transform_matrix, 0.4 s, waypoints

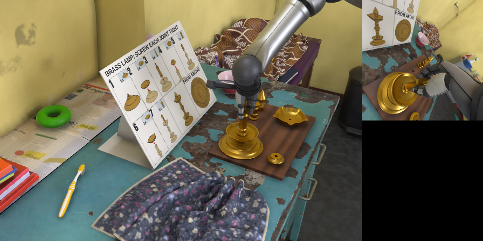R 488 -304 128, 0 0 -100, -39 -92 0, 19, tips 12 23 105, 19 52 103, 3 57 105, -10 45 97. Base. Camera 750 629 734, -8 -83 -55, -100 9 1
matrix: 0.919 -0.395 0.005 0.488 -0.395 -0.919 0.003 -0.304 0.003 -0.004 -1.000 0.128; gripper: 0.019; thumb: 0.012 0.023 0.105; index: 0.019 0.052 0.103; middle: 0.003 0.057 0.105; ring: -0.010 0.045 0.097
base: 0.000 0.000 0.000

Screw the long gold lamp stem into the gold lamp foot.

matrix: 0.110 -0.994 -0.001 0.486 -0.994 -0.110 -0.004 -0.307 0.003 0.001 -1.000 0.128; gripper: 0.005; thumb: 0.013 0.042 0.100; index: 0.018 0.046 0.101; middle: 0.004 0.049 0.102; ring: -0.009 0.041 0.095
base: -0.001 0.000 0.000
